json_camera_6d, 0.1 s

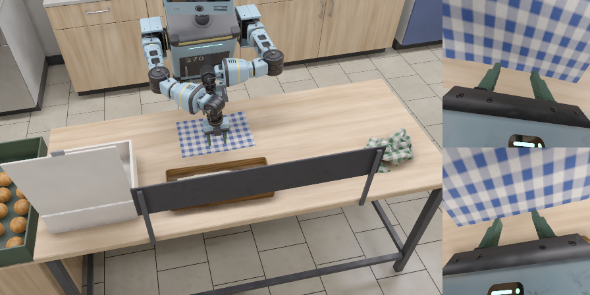R -19 -26 1888, 5 70 71, 98 -17 10, 60. L -50 -178 2043, 5 74 67, -98 16 -11, 60. Base. Camera 1386, -3 -70 -71
{"right": {"position": [-0.019, -0.026, 1.888], "rotation": [-0.189, -0.691, 0.698, 0.981, -0.167, 0.100], "gripper": 0.060}, "left": {"position": [-0.050, -0.178, 2.043], "rotation": [0.187, 0.649, -0.737, -0.981, 0.163, -0.106], "gripper": 0.060}, "base": [0.000, 0.000, 0.000]}

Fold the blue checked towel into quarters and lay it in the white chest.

{"right": {"position": [-0.019, -0.026, 1.888], "rotation": [-0.187, -0.691, 0.698, 0.981, -0.165, 0.099], "gripper": 0.060}, "left": {"position": [-0.050, -0.178, 2.042], "rotation": [0.186, 0.649, -0.738, -0.981, 0.162, -0.104], "gripper": 0.060}, "base": [0.000, 0.000, 0.000]}
